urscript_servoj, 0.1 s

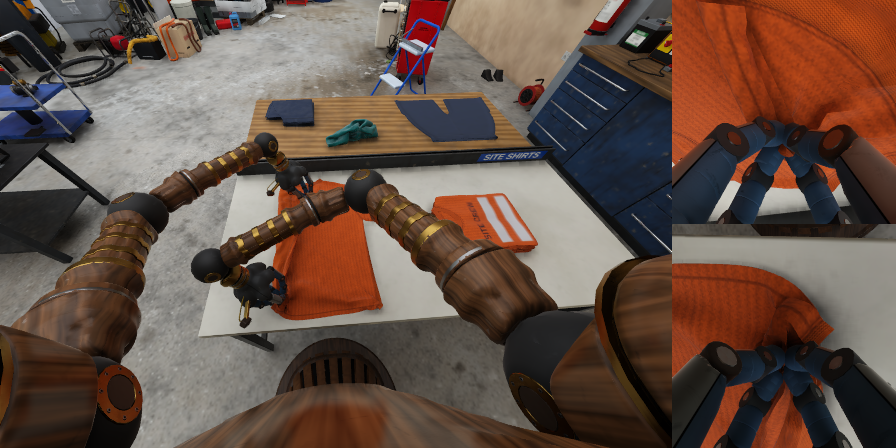R joints -12 71 -103 98 77 -101 68, 362 167 47, 1 -38 -93, 69 67 -27, 3, tips 0 -12 179, 12 1 181, 2 10 180, -14 -1 179. L joints 31 69 -90 73 87 -69 -50, 792 71 66, 0 -38 -93, -2 93 -38, 2, tips 0 9 180, 11 1 180, -1 -13 180, -15 -1 180. Torso joints 392. Base. Head -5 55. Camera 110 -3 806, 57 -5 -82, -9 -100 0
servoj([-0.2104, 1.2380, -1.7987, 1.7065, 1.3496, -1.7607, 1.1844]) # right
rq_move(252) # right
set_thumb([0.000, -0.012, 0.179]) # right
set_index([0.012, 0.001, 0.181]) # right
set_middle([0.002, 0.010, 0.180]) # right
set_ring([-0.014, -0.001, 0.179]) # right
servoj([0.5491, 1.2017, -1.5670, 1.2738, 1.5114, -1.2088, -0.8784]) # left
rq_move(253) # left
set_thumb([0.000, 0.009, 0.180]) # left
set_index([0.011, 0.001, 0.180]) # left
set_middle([-0.001, -0.013, 0.180]) # left
set_ring([-0.015, -0.001, 0.180]) # left
set_torso([0.392])
set_base([0.000, 0.000, 0.0000])
set_head([-0.0866, 0.9582])

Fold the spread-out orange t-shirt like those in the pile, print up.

servoj([-0.2343, 1.2596, -1.8355, 1.6751, 1.3885, -1.7435, 1.1802]) # right
rq_move(255) # right
set_thumb([0.000, 0.019, 0.156]) # right
set_index([-0.035, 0.000, 0.141]) # right
set_middle([0.000, -0.033, 0.142]) # right
set_ring([0.029, 0.000, 0.145]) # right
servoj([0.5317, 1.1672, -1.5617, 1.2427, 1.5128, -1.1705, -0.9065]) # left
rq_move(255) # left
set_thumb([0.000, -0.024, 0.155]) # left
set_index([-0.034, 0.000, 0.142]) # left
set_middle([0.000, 0.033, 0.142]) # left
set_ring([0.031, 0.000, 0.143]) # left
set_base([0.000, 0.000, -0.0002])
set_head([-0.0888, 0.9593])
